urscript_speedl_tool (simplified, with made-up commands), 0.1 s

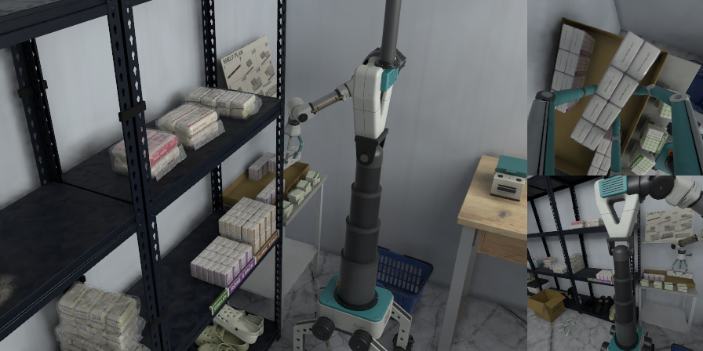R 115 1326 2552, -14 98 11, 78 17 -61, 66, tips 0 -41 200, 32 21 200, -33 21 200. Base. Camera 2117, 0 49 87, 100 0 0

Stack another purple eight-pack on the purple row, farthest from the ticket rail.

speedl(in_tool([0.120, 0.219, -0.051, -0.02, 0.23, 1.52]), a=5)
rq_move(181)
set_thumb([0.000, 0.000, 0.000])
set_index([0.000, 0.000, 0.000])
set_middle([0.000, 0.000, 0.000])
set_base([0.000, 0.000, 0.00])
